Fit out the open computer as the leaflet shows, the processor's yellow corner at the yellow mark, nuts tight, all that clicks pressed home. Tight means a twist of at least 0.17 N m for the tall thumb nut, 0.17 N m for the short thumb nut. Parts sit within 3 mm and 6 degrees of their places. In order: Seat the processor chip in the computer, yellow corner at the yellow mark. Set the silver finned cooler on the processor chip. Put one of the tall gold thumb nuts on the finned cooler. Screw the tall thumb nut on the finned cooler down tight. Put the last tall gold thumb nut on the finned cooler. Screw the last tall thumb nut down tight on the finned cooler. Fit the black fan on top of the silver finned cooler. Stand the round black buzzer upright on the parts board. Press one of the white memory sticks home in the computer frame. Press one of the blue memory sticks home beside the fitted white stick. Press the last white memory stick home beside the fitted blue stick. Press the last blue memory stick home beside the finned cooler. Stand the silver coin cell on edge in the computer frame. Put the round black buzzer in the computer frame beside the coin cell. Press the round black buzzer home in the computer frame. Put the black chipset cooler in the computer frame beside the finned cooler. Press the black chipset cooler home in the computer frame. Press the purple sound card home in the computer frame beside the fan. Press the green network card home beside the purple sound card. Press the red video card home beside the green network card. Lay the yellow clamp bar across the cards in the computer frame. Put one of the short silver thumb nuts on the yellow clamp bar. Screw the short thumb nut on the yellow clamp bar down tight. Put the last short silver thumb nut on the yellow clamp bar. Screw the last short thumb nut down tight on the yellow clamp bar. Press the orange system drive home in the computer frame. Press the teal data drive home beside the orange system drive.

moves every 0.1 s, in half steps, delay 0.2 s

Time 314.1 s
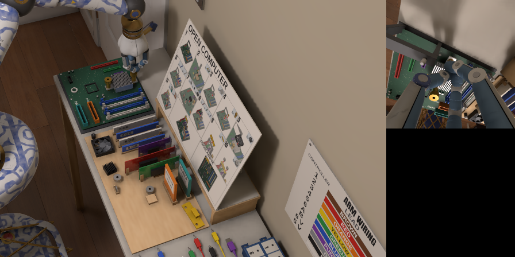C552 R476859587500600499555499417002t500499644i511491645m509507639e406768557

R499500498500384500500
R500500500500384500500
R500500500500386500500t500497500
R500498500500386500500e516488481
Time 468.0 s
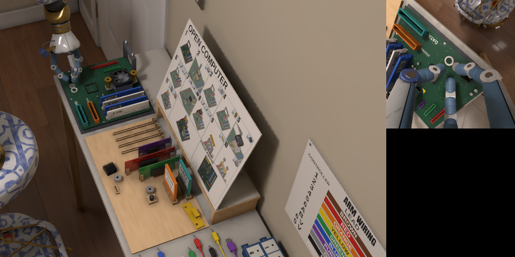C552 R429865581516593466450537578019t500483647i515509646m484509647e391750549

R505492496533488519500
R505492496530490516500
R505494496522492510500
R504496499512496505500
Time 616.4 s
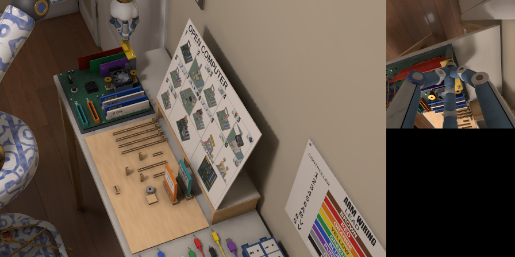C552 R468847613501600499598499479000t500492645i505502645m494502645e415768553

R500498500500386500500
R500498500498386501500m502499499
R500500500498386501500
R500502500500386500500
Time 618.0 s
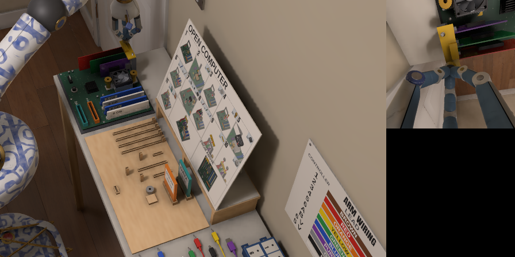C552 R468848613501600499403501523000t500491646i506503646m492503646e427769545

R500514497500548500500t500508496i489494494m511494494
R500514497500580500500t500520488i474486480m525486480
R502512499498604501500t500530478i464480463m536480464e482502513
R502512499498614501500t500530476i463479460m537480461e480504517
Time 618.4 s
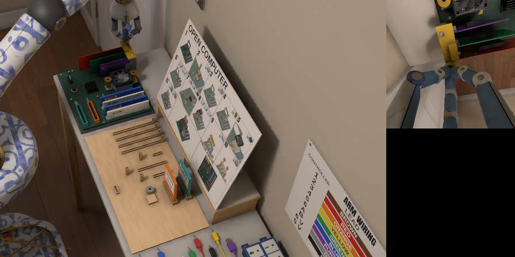C552 R468849613501600500410501543000t500492645i505503645m493503645e425768546

R500512500500616500500t500529477i464479461
R500510500500616500500t500529477m537480462
R500510500501616502500
R500510500500618500500
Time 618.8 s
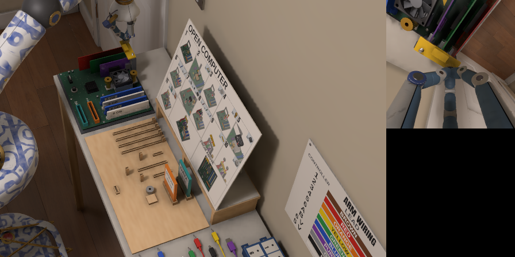C552 R468849613501600499470501595000t500494644i504502645m494502645e422768549

R502510499500618500500
R500510500498616501500
R502510499498616501500
R500510500500616500500i464479461
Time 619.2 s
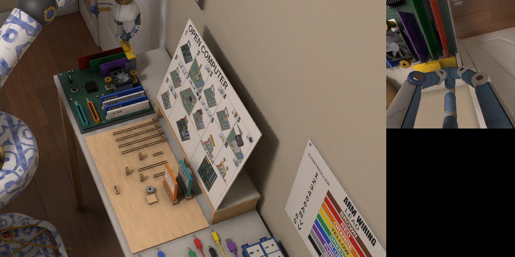C552 R468849613501600500551500586000t500494644i504502645m495502645e419768551

R502510499500616500500
R502510499500618500500
R502510499500618500500
R500510500500616500500
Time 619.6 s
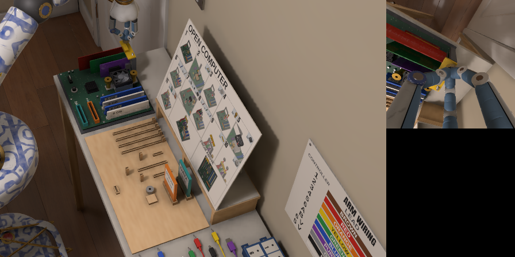C552 R468849613500600499598500520000t500494644i504502645m495502645e416769553

R500510500500616500500
R502510499500616500500
R500512497500618500500
R500512497498618501500
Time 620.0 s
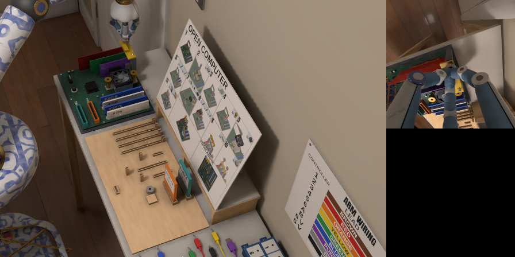C552 R468849613501600500580499440000t500494644i504502645m495502645e413770555

R499512498498616501500
R500512500500616500500
R499512498500614500500e483514517
R499512498498594501500
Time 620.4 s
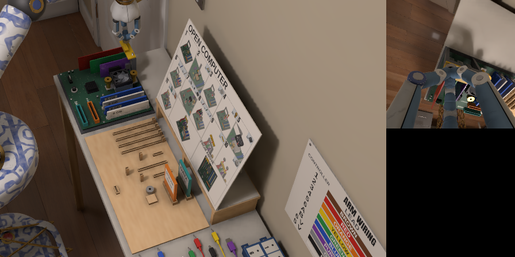C552 R468849613501600500508500400000t500494644i504502645m495502645e411771557

R500512500498568501500
R500512500500538500500
hold
hold
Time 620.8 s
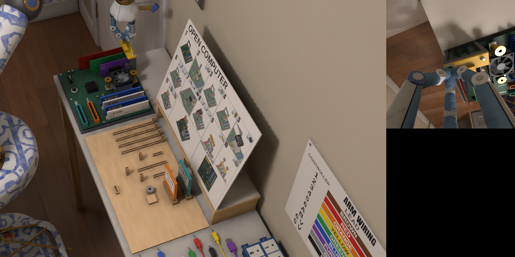C552 R468849613501600500451500413000t500494644i504502645m495502645e409773559

R499512498498502501500
R499508498
R499496498
R499490498500492500500
R500490500500472500500
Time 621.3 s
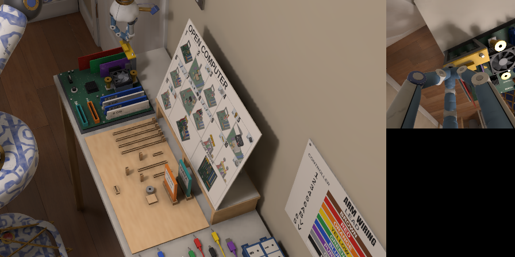C552 R468849613501600499449500414000t500494644i504502645m495502645e409773559

R498494501500444500500t500529478
R500498500500414500500
R500498500500394500500
R500498500500388500500
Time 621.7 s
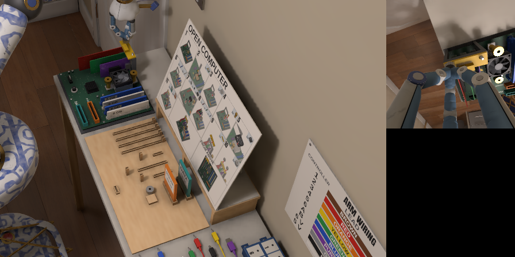C552 R468847613501600499476500403000t500494644i504503645m494502645e410771558

R500500500500388500500
R500500500500386500500t500525481i467481467m533482468
R500500500500386500500t500520486i473484476m527485476
R500500500500386500500t500514491i480487484m520489484
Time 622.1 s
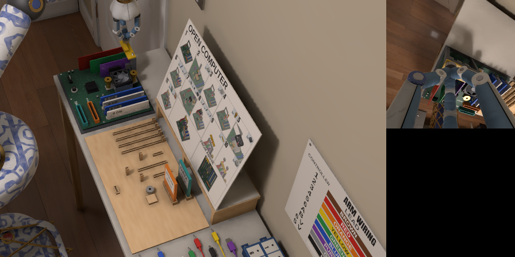C552 R468847613501600499555499416000t500494644i504503645m494502645e413769555

R502500499500386500500t500508495i488491491m513493491
R500498500500386500500t500501499i496496497m504497497e510498494
R500498500498386501500t500499500i500498499m500500499
R499500498498386501500
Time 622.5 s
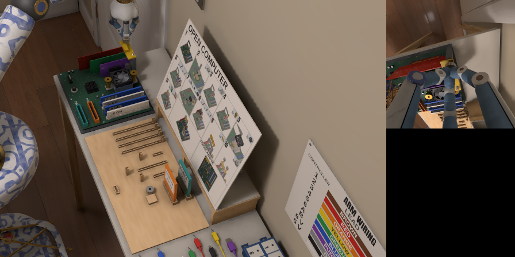C552 R469847613501600500599499486000t500492645i505502645m494502645e415768553

R502500499500386500500
R500500500500386500500t500501499m502499499
R498500501500386500500
R500500500500386500500
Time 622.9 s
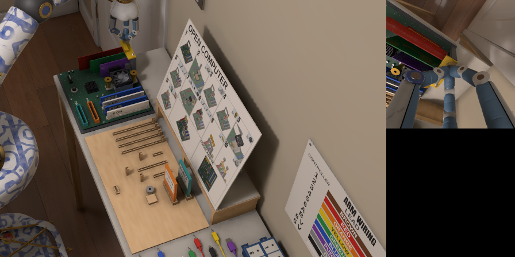C552 R469847613501600499577500564001t500490645i506502645m492502645e418768551

R502498499500386500500m503499499
R499500498500386500500
R500500500500386500500
R500500500500386500500t500502500i498498499
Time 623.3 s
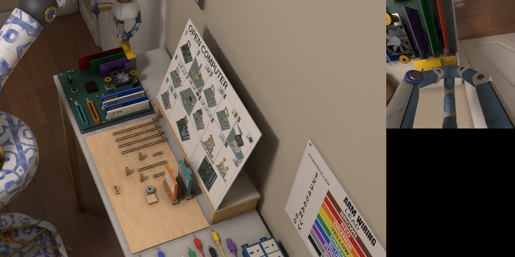C552 R469847613501600499503501600001t500490645i506502645m492502645e421767548

R498500501500386500500
R499500498499388498500m503499499
R500500500499396498500t500503499i497497498
R500500500500416500500m504499499
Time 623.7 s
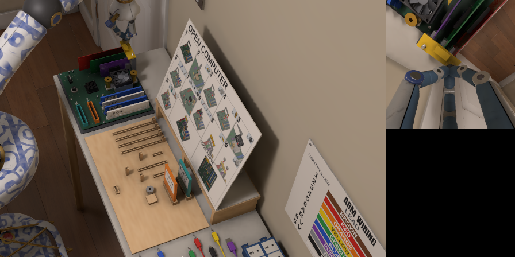C552 R468847613501600500428501569001t500490646i507502646m492502645e424768546

R500504500500444500500
R500512500500472500500
R498516501500500500500
R500512500500530500500
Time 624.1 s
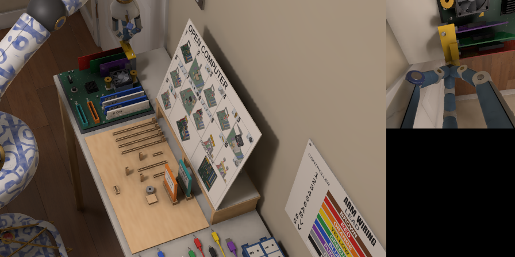C552 R469848613501600499402501522000t500490646i507502646m493502646e426769545

R500514500500560500500t500512494i485491490m515492490
R500514500498588501500t500524485i471483475m529485476
R499514498500606503500t500532476i462479460m537480461e482502516
R497512500501616502500e480498517
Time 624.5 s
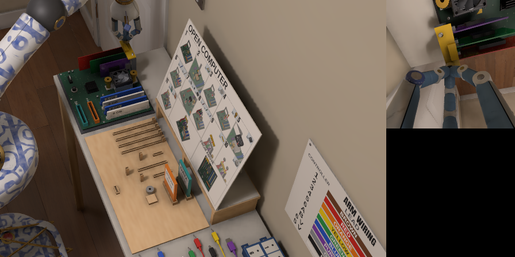C552 R469849613501600499412502548000t500491645i506502645m494501645e425769546

R497512503500618500500
R497512503500616500500
R497512503501616502500
R498512501501616502500i463480461m536481462
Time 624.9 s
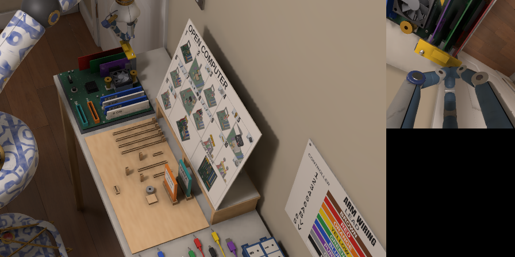C552 R469849612501600499476501597000t500493644i505501645m495501645e421768549

R500512503501616502500
R500512503501616502500
R500512503500618500500
R500512503500618500500
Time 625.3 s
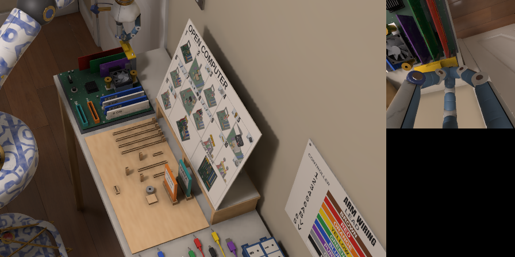C552 R468849612501600499556500583000t500493644i505501645m495501645e418768551

R500512503500616500500
R501512502500616500500
R501512502500616500500
R501512502500616500500
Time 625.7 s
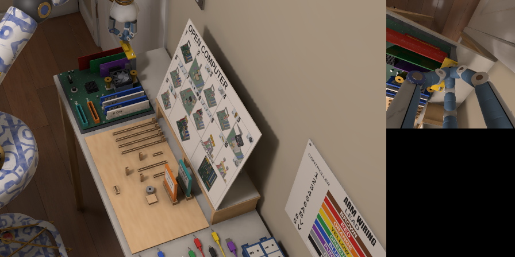C552 R468849613500600499599500513000t500493644i505501645m495501645e415769553

R503512500500618500500
R503514500499618498500
R502514499499616498500
R502514499500616500500
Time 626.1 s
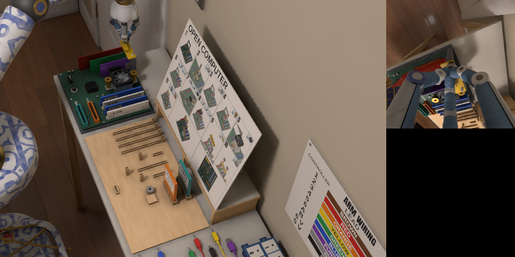C552 R468849613500600500576500435000t500493644i505501645m495501645e413771556

R502514499500618500500
R502514499497618500500e483518517
R502514499497608500500e483518517
R502514499498586501500e489516512
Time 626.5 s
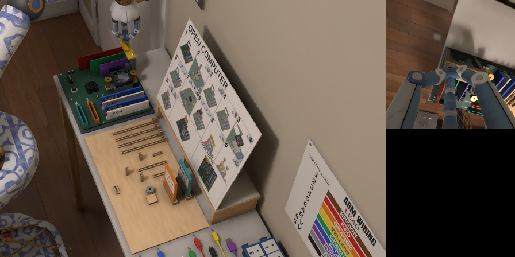C552 R468849613500600500502500400000t500493644i505501645m495501644e410772558

R500514497500560500500
R500514497497532500500i463480462
hold
R503514497498502501500
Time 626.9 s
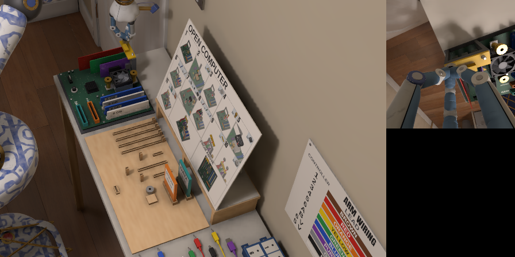C552 R468849613501600500450501413000t500493644i505501645m495501644e408773559

hold
hold
R500500497t500528479i465481464m534482465
R500490497498498501500t500516490i478489482m521489482
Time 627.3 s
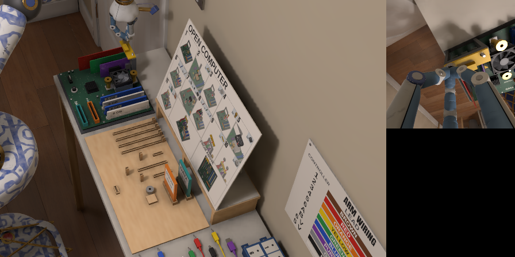C552 R468849613501600500449500414000t500493644i505501645m495501644e408773559

R502488499500478500500t500496499i501502497m499502497
R500492500500452500500t500486502i513509502m487509502
R500498500500424500500i513509502m487509502
R500498500500404500500
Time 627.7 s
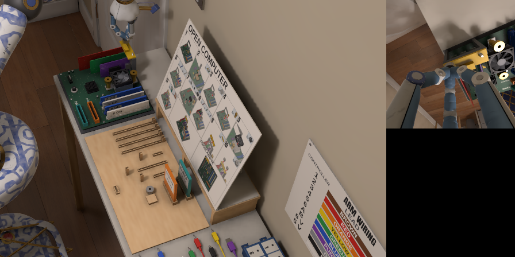C552 R468847613500600500459500409000t500491644i506502644m494502644e409772558

R499498498500412500500
R500500500500436500500
R500510500500464500500
R500518500
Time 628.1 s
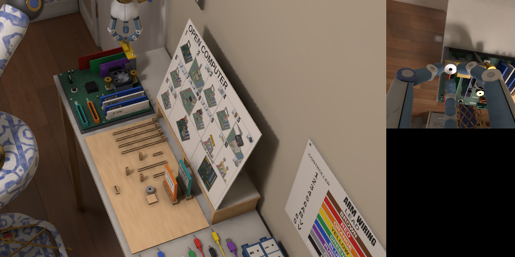C552 R468847613500600499519499402026t500479646i518510647m482510646e411771557

R500520500
R500514500t500502500i497498500m502499500
Rt500505500i496497500m504498500
R500502500i496497500
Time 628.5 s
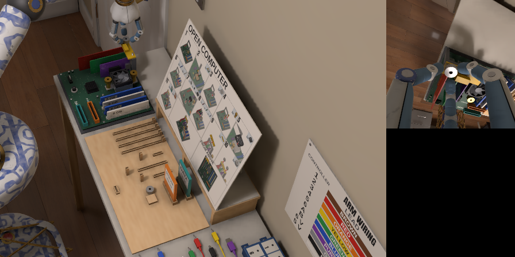C552 R468851613500600499529499404027t500479646i518511647m481511646e411772557

Rt500505500i495497500m504498500
Rt500499500i499500500m504497500
Rt500512494i483490490m516491491
Rt500524485i469482476m529483477
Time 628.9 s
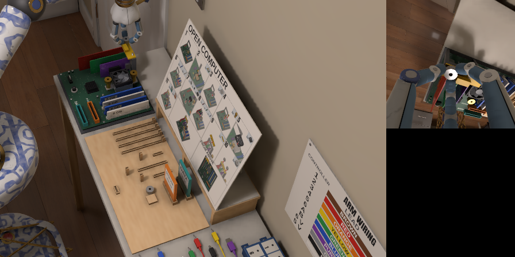C552 R468851613500600499529499404020t500482647i515509648m485509647e411772557

Rt500525485i469482476m529483477
Rt500522487i472484479m526485480
Rt500522487i471484478m527484479
Rt500523487
Rm528484479
hold
R500498500500502500500
R500498500500518500500
R500498500500532500500
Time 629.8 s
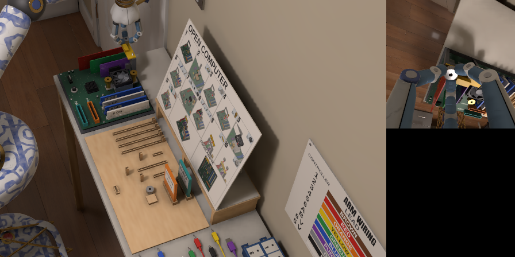C552 R468851613500600499529499404016t500485645i514508646m487508646e411772557

R500498500500540500500
R500498500500540500500t500522487i470484477m526482478
R502498499500524500500t500524485i468483475m528480476
R502498499500508500500t500527483i464482471m531478472
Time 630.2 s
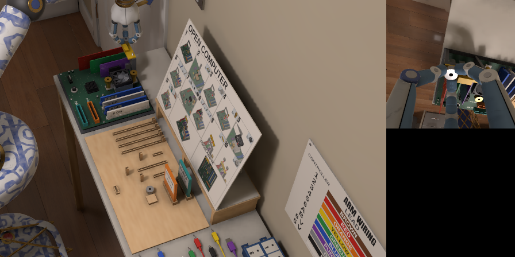C552 R468851613500600499506499400016t500485645i515507646m488510646e410773558

Rt500530480i461481466m533477468
Rt500531479i460481464m535476466
R500498500500502500500
R500498500500508500500
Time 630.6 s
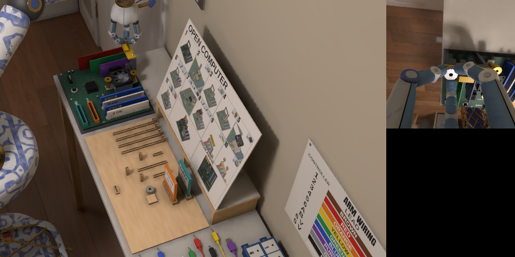C552 R468851613500600499499499400015t500485645i515506646m488509646e410773558

R500498500500516500500
R500498500500520500500
R502498499500518500500
R502498499500512500500
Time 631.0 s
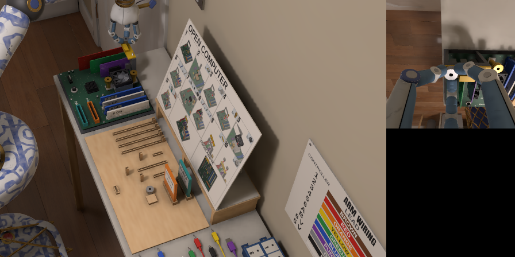C552 R468851613500600499489499401015t500485645i515506646m488510645e410773558

Ri459482464m534474466
hold
hold
R500498500500502500500
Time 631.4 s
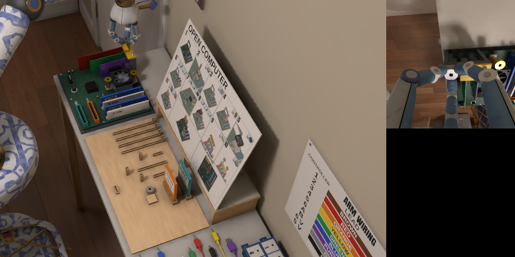C552 R468851613500600499484499401015t500485645i515506646m488510645e410773559

R499498498500506500500
R500498497500508500500
R502498499500506500500t501530479i459483463m533473465
R502498499500504500500
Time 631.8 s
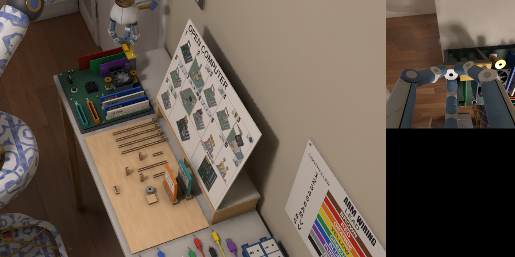C552 R468851613500600499481499402015t500485645i515506646m488509645e410773559

hold
Rt501530479i459484464
hold
R500498500500502500500
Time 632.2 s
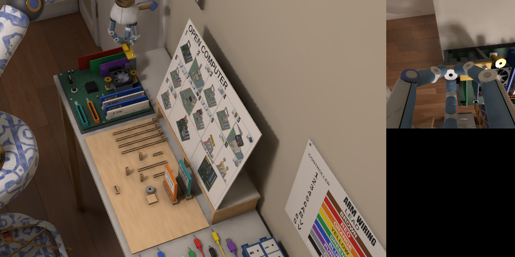C552 R468851613500600499480499402015t500485645i514506646m487509646e410773559

R499498498500510500500
R499498498500518500500
R499498498500514500500
hold
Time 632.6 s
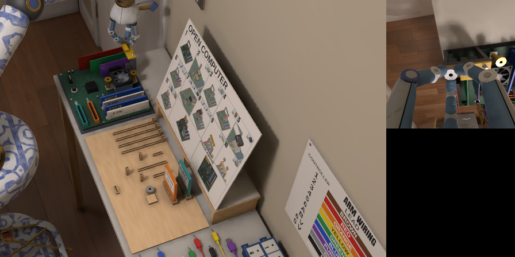C552 R468851613500600499474499404015t500485645i514507646m487509646e410773559

hold
R500498500500510500500
R500498500500520500500
hold
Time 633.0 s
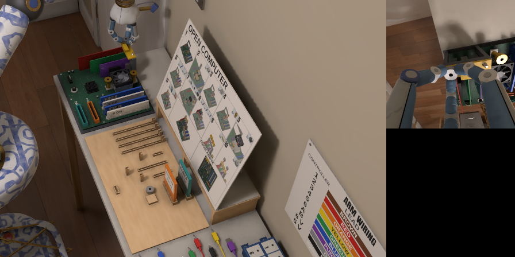C552 R468851613500600499469499405015t500485645i514507646m487509646e409774559

R499498498500506500500
hold
Rt501530479m533473465
R499498498500502500500
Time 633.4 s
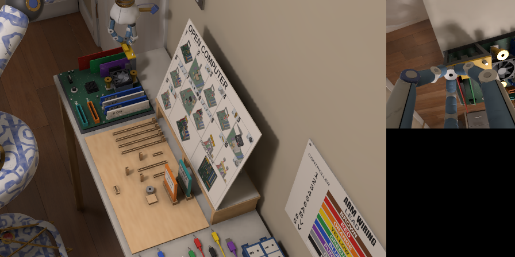C552 R468851613500600499463499407015t500485645i514507646m487509645e409774559

R500498500500510500500
R500498500500518500500
R499498498502514499500
Rt501530480i458485464m533472465
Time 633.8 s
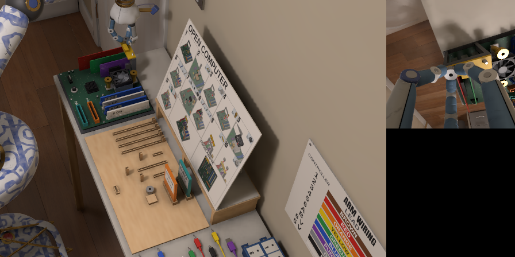C552 R468851613500600499457499410015t500485645i514507646m487509646e409774559

R499498498500502500500
hold
hold
R500498500500510500500
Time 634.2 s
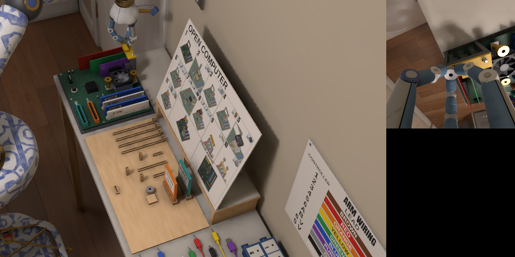C552 R468851613501600499456500410015t500485645i514507646m487508646e409774559

R500498500500516500500
R499498498500512500500
R499498498500506500500
hold
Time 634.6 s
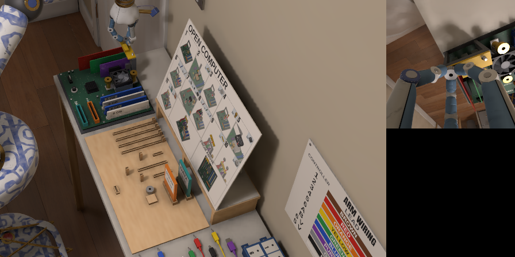C552 R468851613501600499450500414015t500485645i514507646m487508646e409774559

hold
Rt501516491i476490485m520485485
Rt500501500i499500500m501500500
Rt500499500i500501500m499500500
Rt500499500i500502500m498500500
Rt500499499i500502499
